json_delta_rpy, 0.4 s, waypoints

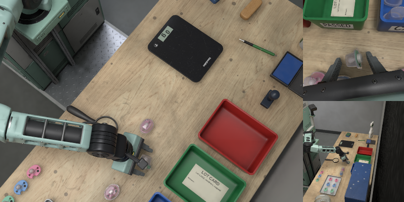R 804 -286 31, 47 16 -87, 31 -95 0, 66. Camera 877 -350 1102, -16 21 -97, 80 60 0

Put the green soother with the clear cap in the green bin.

{"arm": {"position": {"x": -0.1, "y": 0.2, "z": -11.2}, "rotation": {"roll": 0.0, "pitch": 0.0, "yaw": -0.1}}}
